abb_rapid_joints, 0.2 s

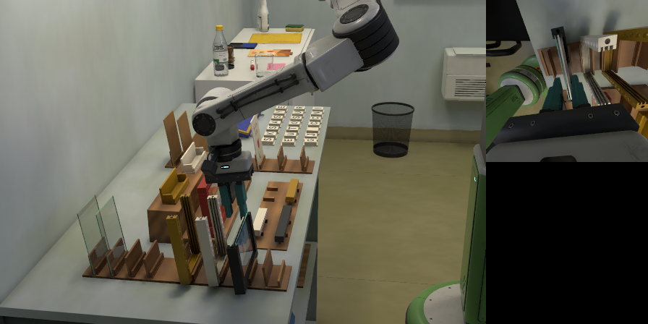R joints -108 82 120 103 -74 -71 86, 504 323 159, -13 0 -99, 99 5 -13, 20. Torso joints 557. Base. Camera 187 1586 778, 21 -91 -37, -98 -22 -3
MoveAbsJ [-108.2,82.3,120.3,103.3,-74.4,-70.6,86.4], vmax, fine, tool0;
g_MoveTo 20.1;
Set_torso [557.2];
Set_base [0.0,0.0,0.0];

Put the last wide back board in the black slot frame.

MoveAbsJ [-106.1,83.8,117.9,108.7,-75.3,-73.7,80.2], vmax, fine, tool0;
Set_base [0.1,0.1,0.0];
